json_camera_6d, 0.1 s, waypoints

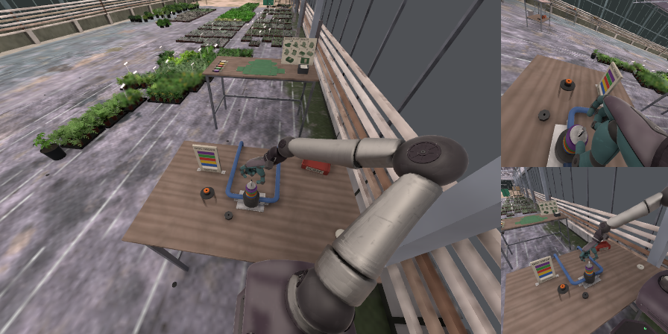R 3 62 742, -13 82 56, -87 -37 32, 31, tips 15 15 108, 16 79 108, 6 44 74, -10 40 66, -21 39 60. Base. Camera 778, 0 -66 -75
{"arm": {"position": [0.003, 0.062, 0.742], "rotation": [-0.469, 0.447, -0.762, -0.873, -0.366, 0.323], "gripper": 0.031, "thumb": [0.015, 0.015, 0.108], "index": [0.016, 0.079, 0.108], "middle": [0.006, 0.044, 0.074], "ring": [-0.010, 0.040, 0.066], "little": [-0.021, 0.039, 0.060]}, "base": [0.000, 0.000, 0.000]}

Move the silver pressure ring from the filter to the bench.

{"arm": {"position": [0.003, 0.088, 0.771], "rotation": [-0.453, 0.469, -0.759, -0.883, -0.351, 0.310], "gripper": 0.032, "thumb": [0.015, 0.015, 0.108], "index": [0.016, 0.079, 0.108], "middle": [0.006, 0.044, 0.075], "ring": [-0.010, 0.040, 0.067], "little": [-0.021, 0.039, 0.059]}, "base": [0.000, 0.000, 0.000]}
